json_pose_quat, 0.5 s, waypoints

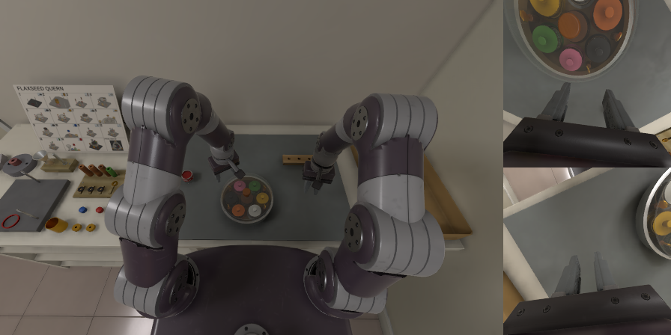R 373 -219 135, -13 3 -99, 19 98 1, 26. L 432 99 146, 9 5 -99, -50 87 0, 56. Base. Head 0 55. Camera 15 0 789, 57 0 -82, 0 -100 0
{"right": {"position": [0.373, -0.219, 0.135], "rotation": [0.067, -0.093, -0.993, -0.010], "gripper": 0.026}, "left": {"position": [0.432, 0.099, 0.146], "rotation": [0.051, -0.257, 0.965, 0.013], "gripper": 0.056}, "base": [0.000, 0.000, 0.000], "head": [0.000, 0.959]}

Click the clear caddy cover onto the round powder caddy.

{"right": {"position": [0.372, -0.220, 0.135]}, "left": {"position": [0.488, 0.182, 0.137], "rotation": [0.004, -0.258, 0.966, -0.001]}}
